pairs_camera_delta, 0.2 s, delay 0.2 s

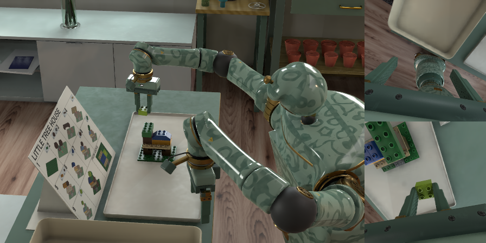R -137 -46 2164, -1 86 52, -97 -13 20, 30. L 43 199 1491, 0 86 52, -18 -51 84, 110. Base. Camera 2002, 1 -86 -52

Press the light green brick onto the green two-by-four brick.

R: position x=+15 y=+22 z=-83 rotation rx=+0.3 ry=-5.3 rz=-3.5 grip=-30 | L: position x=+0 y=+0 z=+0 rotation rx=+0.0 ry=+0.0 rz=+0.1 | base forward=+0 left=+0 turn_left=+0.0
